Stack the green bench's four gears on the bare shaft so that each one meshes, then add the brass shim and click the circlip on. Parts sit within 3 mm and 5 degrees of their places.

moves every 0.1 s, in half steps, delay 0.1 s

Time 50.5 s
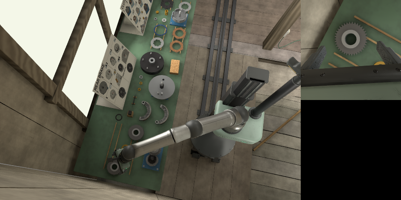C569 R443869285458589483463500593110e552814324

R493512498499500502500
hold
R500500500
R500500500
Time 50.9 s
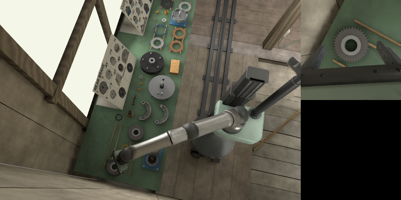C569 R439874283457588483464500593110e550819324

hold
hold
R500508498502506501500
R497518497502514501500
R497526495504518501500
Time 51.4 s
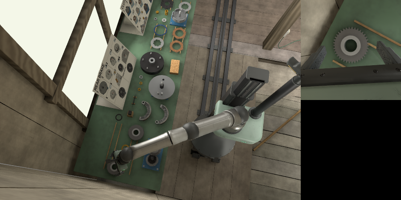C569 R439875283456588484466500594110e550819323

R495528497505520503500
R496528499505516503500
R498526499502510501500
R498528500
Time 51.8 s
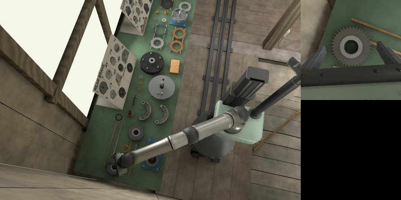C569 R438880282453588493479496598110e550823319

R498524500
R498514500
hold
hold
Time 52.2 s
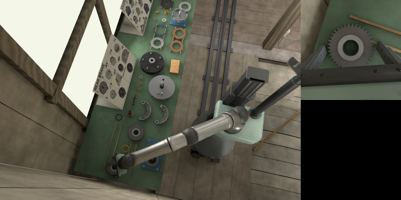C569 R438885282453588494481496598110e550826318

R500500500500502500460
R500500500500502500460
R500500500500500500460
R500500500500500500490
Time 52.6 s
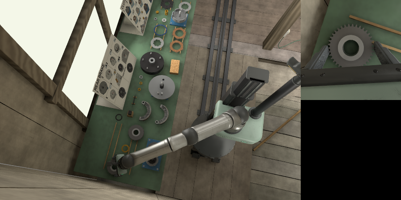C569 R438885282453588495481496598098e550826318

R500500500500500500490
R500500500500500500490
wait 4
R500486500
R502470501
R516446506500498500500
R537430515500494500500
R560430524500492498500
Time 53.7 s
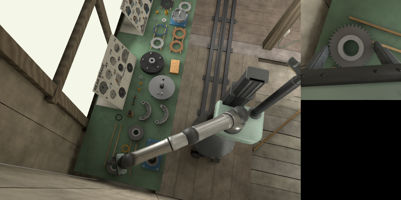C569 R438882283453588495481496598098e551821318

R577442534500492498500
R584450536500492498500
R586450536499492496500
R586450536500490494500
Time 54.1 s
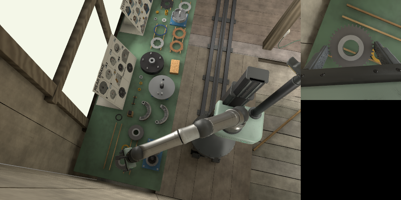C569 R455867289454589491475497597098e565795323

R584450538501490496500
R584450538499492496500
R586454536499492496500
R588462537501490496500
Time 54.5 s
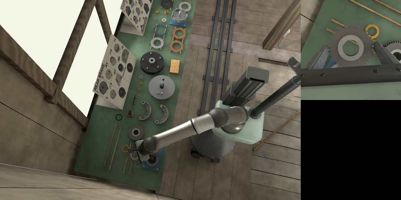C569 R474857297458590487467498595098e581777332

R589472539501490496500
R584486536499490496500
R572500531499492496500
R549508523501494496500
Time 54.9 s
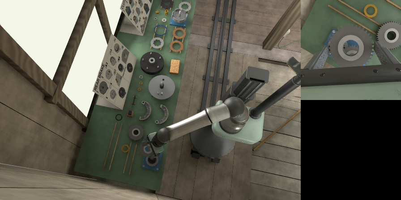C569 R494851305462591484460499592098e597766342

R526512512
R507508504
hold
R500498500
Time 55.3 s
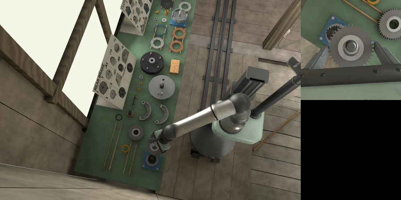C569 R501854309464592483458500591098e601764344

hold
hold
hold
R499510502498500500500
R499524502
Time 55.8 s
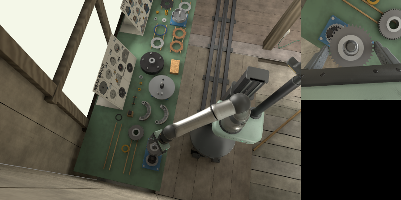C569 R501854309464592484458500591098e601764344

R500526500
R502522500
R500524500
R500530500
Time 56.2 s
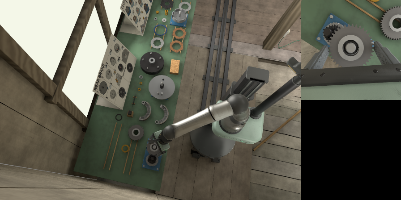C569 R501860309464592483458500591098e599765343

R500530502
R500524502
R500520502
R500518502
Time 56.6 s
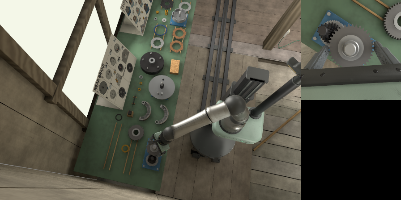C569 R500867309464592483458500591098e596766342

R500510500
hold
hold
R500502500500500500514
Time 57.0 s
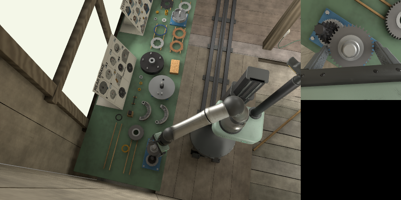C569 R500869309464592483458500591098e595767342

hold
hold
hold
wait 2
R500472500
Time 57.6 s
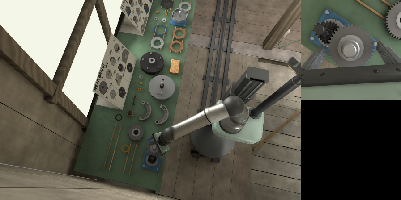C569 R500869309464592483458500591110e595767342

R500442502
R496420507500498500500
R482412519500496500500
R461434543501492498500
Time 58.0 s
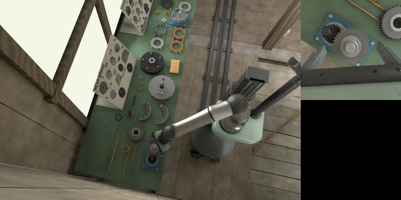C569 R501861309464592483457500590110e599765344

R440468565503488497500
R430510572501486496500
R433538571501486496500e430530524
R440560565501488498500e428534527
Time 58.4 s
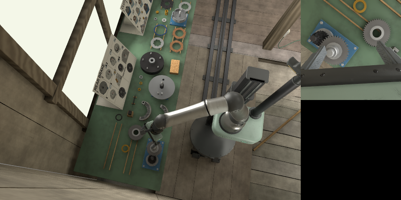C569 R489850322467592481450500586110e593767347

R445570559502488500500
R453574551502490500500
R461570543501492498500
R476552527
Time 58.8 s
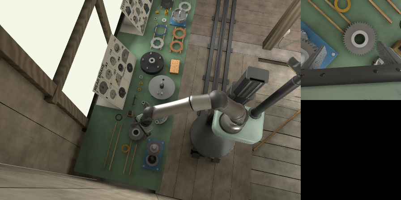C569 R476865335471593479442500581110e577776353

R488536511500498500500
R497518503
hold
hold
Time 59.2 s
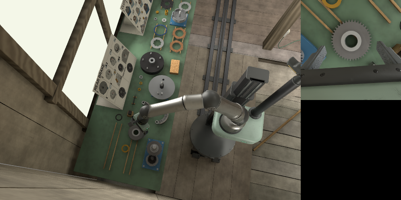C569 R473874339472594479440500580110e571780355

hold
hold
R502518501500498500500
R505538503500496500500
R503542503
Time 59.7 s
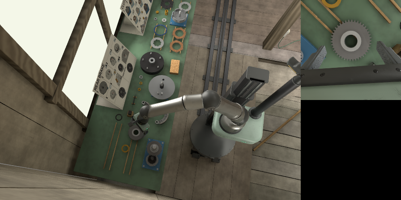C569 R473875339472594479439500580110e571781355

R500536500502498500500
R495528497
R490520492
R487512489
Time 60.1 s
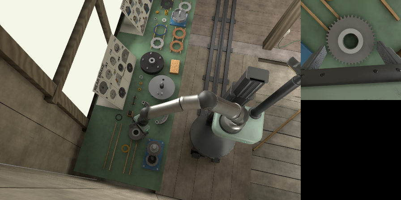C569 R473883339473594479438500578110e568783355

R487506489
R492500494
R498500499
hold
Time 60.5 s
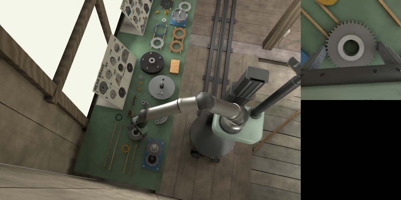C569 R471885337473594479438500578110e565785354

hold
R500500500500500500460
R500500500500500500460
R500500500500500500460
R500500500500500500490
R500500500500500500490
R500500500500500500490
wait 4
R500486500
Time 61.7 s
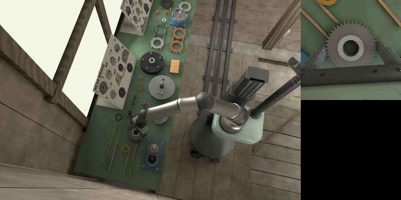C569 R471885337473594479438500579108e565786354

R501470498
R508438490499502502500
R520414482499506502500
R535404468500510500500
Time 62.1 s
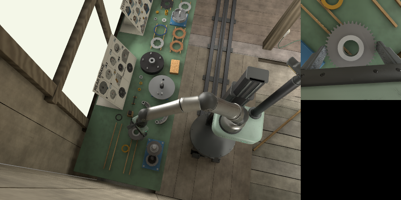C569 R472876336473594479439500579108e568783354

R545408458500512500500
R552412452500514502500
R557418448500514500500
R563436440500516500500
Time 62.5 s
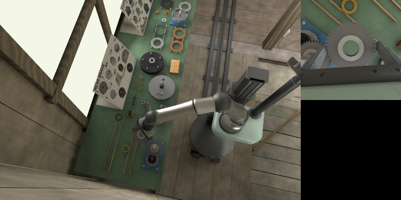C569 R482857326470594482447499585108e582773348

R570456437500518500500
R570480435498518500500
R562502443498516500500
R540518463500510500500
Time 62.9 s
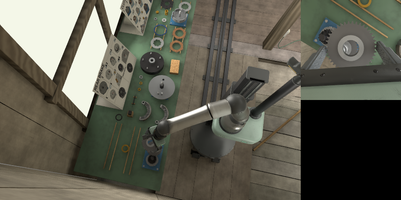C569 R497850312468594486460500591108e597766344

R518520483500504500500
R505512497
R502502500
hold
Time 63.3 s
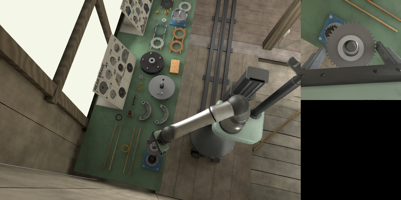C569 R501854309468594487462500593108e600765342

hold
hold
R502510500500502500500
R502524500
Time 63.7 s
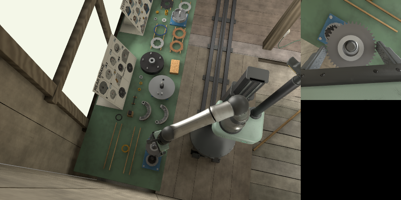C569 R501855309468594487463500593108e600765342

R500526500
R500520502
R502520501
R502520500
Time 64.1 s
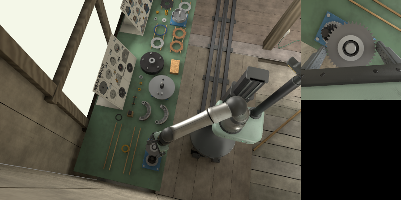C569 R501860309468594487463500593108e598766341

R502520500
R502518501
R502510501
hold
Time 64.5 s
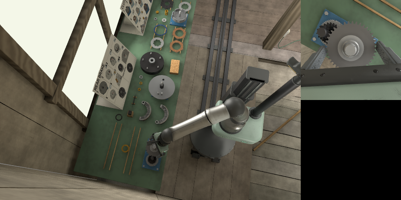C569 R501865309468594487463500593108e596767340

hold
R500496500
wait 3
R500500500500500500514
hold
hold
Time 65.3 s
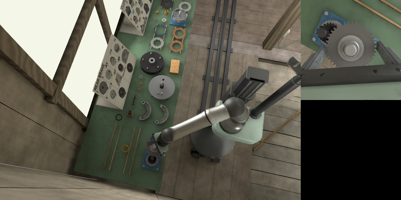C569 R501866309468594487463500593110e595767340

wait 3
R500476500
R494454501500500500460
R468452502500500502460
R435464504500498502466
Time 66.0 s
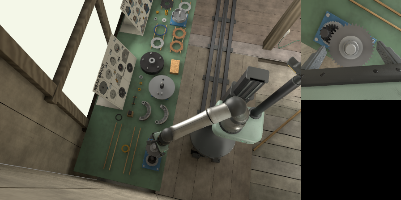C569 R500862309468594487463500593110e597766341

R417496505498498500500
R410526504
R408544505500498502500
R410550504
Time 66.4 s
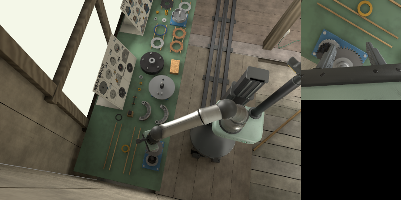C569 R483859310467593487462500593064e585773339

R412554504499498502500
R414554503
R423552505499498502500
R437552504
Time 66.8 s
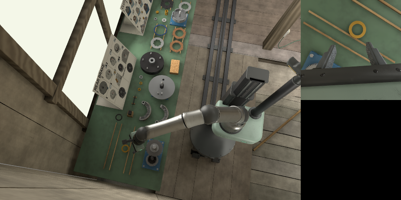C569 R464870311467593486461500592064e567787337

R459542502499500504500
R482528501
R496512499
hold
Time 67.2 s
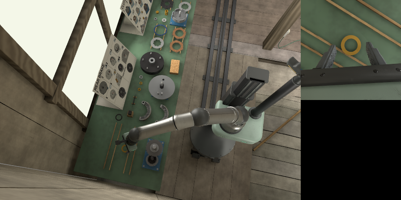C569 R454879312465593485460500592064e559796337

R500502498
hold
hold
hold
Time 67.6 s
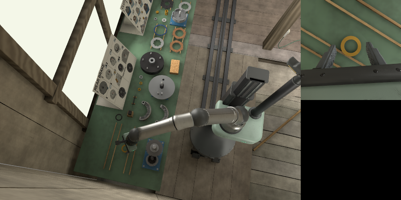C569 R454880312465593485460500592064e559796337

R496508499497506495500
R491514498496514491500
R489520499496514491500
R493518496497510495500
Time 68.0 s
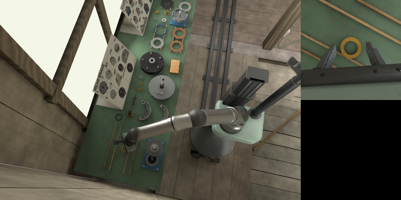C569 R453882311468594485467503594064e557799336

R496518499499506496500
R500516498
R500510500
R502504500
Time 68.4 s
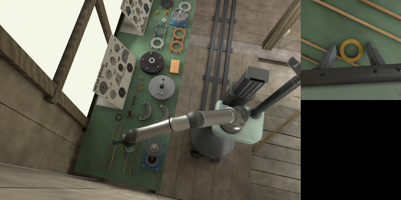C569 R452885311470594486470505595064e554803335

hold
R500500500
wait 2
R500500500500500500460
R500500500500500500460
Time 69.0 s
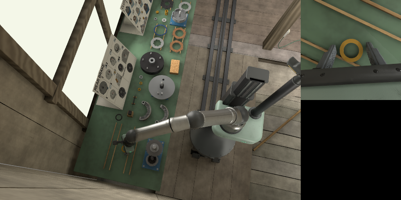C569 R452886311470594486470505595064e554803335

R500500500500500500460
R500500500500500500490
R500500500500500500490
R500500500500500500490
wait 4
R500486500
R502470501
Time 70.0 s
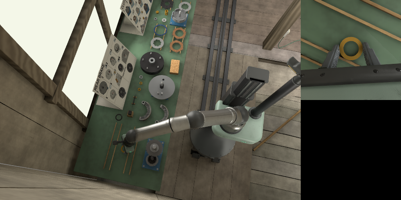C569 R452886311470594486470505595050e554803335

R515452500
R531442498500500502500
R551438497501500504500
R567440497501500504500
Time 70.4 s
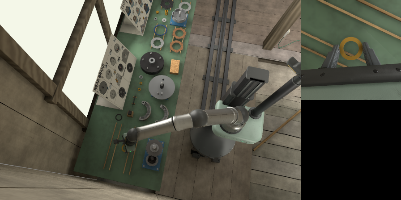C569 R455876311469594486470505595050e559796336

R576444497501500504500
R578446499
R578448497502500501500
R578448497503500503500
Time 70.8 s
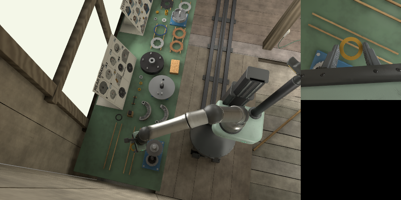C569 R472864310466593486470503595050e575780337

R581452496501500504500
R582460498501500504500
R578478497
R569494497502500501500
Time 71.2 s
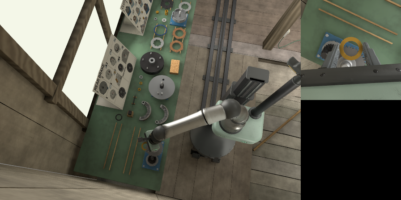C569 R489853309462592487470501595050e593768339

R545508499
R520514499500500502500
R506510499
R502502500
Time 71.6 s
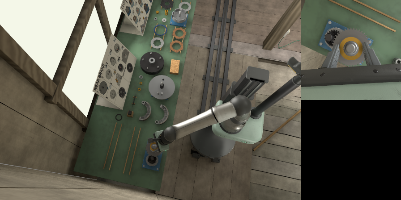C569 R500854309461591488470500595050e602764341

hold
hold
hold
R500514498
R500528498
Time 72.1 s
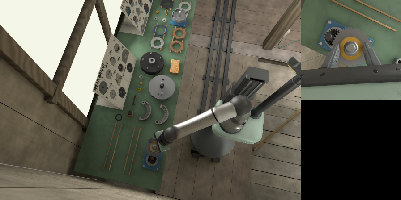C569 R500854309461591488470500595050e602764341

R500530498
R498522500
R500518500
R500516500
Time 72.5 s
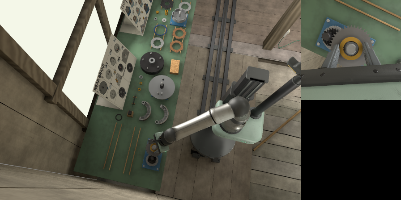C569 R500860308461591488470500595050e600765340

hold
hold
R500502500
hold
R500502500500500500515
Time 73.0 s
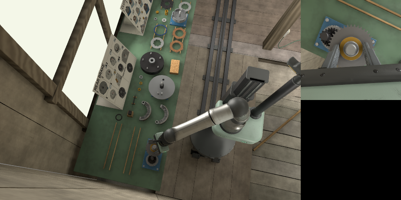C569 R500862308461591488470500595050e599766340

R500502500500500500512
hold
hold
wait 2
R500474500
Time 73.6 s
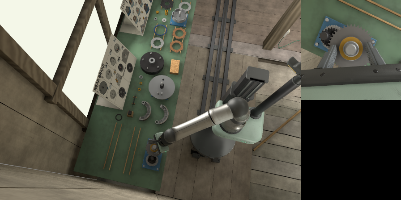C569 R500862308461591488470500595062e599766340

R495448505500502500500
R475446525500510498497
R450460546500520498500
R431478561500526500500
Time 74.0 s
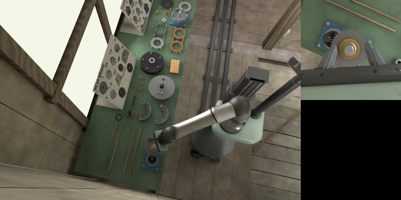C569 R499855310461591488472500596060e601765341

R423494571500530500500
R420504574500532500500
R420506574500532500500
R422512574500532500500
